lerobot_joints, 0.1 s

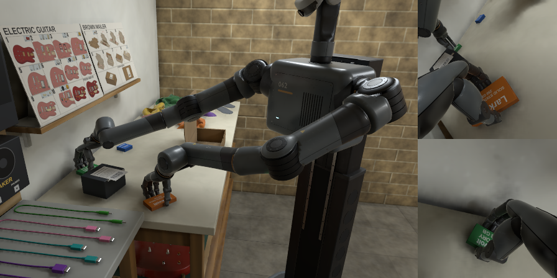R joints 39 47 -23 29 30 -43 61, 627 -679 861, 15 7 -99, 41 -91 0, 43, tips 17 13 123, 26 71 125, 6 73 125, -15 72 121. L joints 66 -4 -80 62 68 -40 -7, 466 -294 860, 0 -1 -100, -10 100 -1, 57, tips 17 -6 124, 27 -80 125, 6 -78 125, -15 -79 121. Torso joints 723. Base. Camera 889 583 1465, -55 -75 -37, -81 58 2
{"right_j1.pos": 39.3, "right_j2.pos": 46.6, "right_j3.pos": -22.7, "right_j4.pos": 28.5, "right_j5.pos": 29.7, "right_j6.pos": -43.1, "right_j7.pos": 61.5, "right_grip.pos": 44, "right_thumb_x.pos": 17.0, "right_thumb_y.pos": 12.7, "right_thumb_z.pos": 123.1, "right_index_x.pos": 25.7, "right_index_y.pos": 70.9, "right_index_z.pos": 125.3, "right_middle_x.pos": 5.6, "right_middle_y.pos": 73.0, "right_middle_z.pos": 124.8, "right_ring_x.pos": -14.8, "right_ring_y.pos": 71.7, "right_ring_z.pos": 121.1, "left_j1.pos": 65.9, "left_j2.pos": -4.2, "left_j3.pos": -80.4, "left_j4.pos": 61.8, "left_j5.pos": 68.5, "left_j6.pos": -40.5, "left_j7.pos": -6.8, "left_grip.pos": 59, "left_thumb_x.pos": 17.0, "left_thumb_y.pos": -5.6, "left_thumb_z.pos": 123.7, "left_index_x.pos": 26.6, "left_index_y.pos": -79.9, "left_index_z.pos": 124.6, "left_middle_x.pos": 5.6, "left_middle_y.pos": -78.3, "left_middle_z.pos": 124.7, "left_ring_x.pos": -15.4, "left_ring_y.pos": -79.0, "left_ring_z.pos": 121.4, "t1.pos": 723.1, "forward.pos": 0.0, "left.pos": 0.0, "turn_left.pos": 0.0}

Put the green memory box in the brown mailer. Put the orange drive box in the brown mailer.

{"right_j1.pos": 39.3, "right_j2.pos": 46.6, "right_j3.pos": -22.7, "right_j4.pos": 28.6, "right_j5.pos": 29.7, "right_j6.pos": -43.2, "right_j7.pos": 61.5, "right_grip.pos": 26, "right_thumb_x.pos": 18.0, "right_thumb_y.pos": 30.5, "right_thumb_z.pos": 121.6, "right_index_x.pos": 25.2, "right_index_y.pos": 64.4, "right_index_z.pos": 123.3, "right_middle_x.pos": 5.6, "right_middle_y.pos": 67.2, "right_middle_z.pos": 123.8, "right_ring_x.pos": -14.7, "right_ring_y.pos": 69.4, "right_ring_z.pos": 121.1, "left_j1.pos": 65.9, "left_j2.pos": -4.2, "left_j3.pos": -80.4, "left_j4.pos": 61.9, "left_j5.pos": 68.5, "left_j6.pos": -40.5, "left_j7.pos": -6.8, "left_grip.pos": 43, "left_thumb_x.pos": 17.0, "left_thumb_y.pos": -14.2, "left_thumb_z.pos": 123.7, "left_index_x.pos": 26.6, "left_index_y.pos": -75.9, "left_index_z.pos": 124.6, "left_middle_x.pos": 5.6, "left_middle_y.pos": -78.3, "left_middle_z.pos": 124.7, "left_ring_x.pos": -15.4, "left_ring_y.pos": -77.5, "left_ring_z.pos": 121.1, "t1.pos": 723.1, "forward.pos": 0.0, "left.pos": 0.0, "turn_left.pos": 0.0}
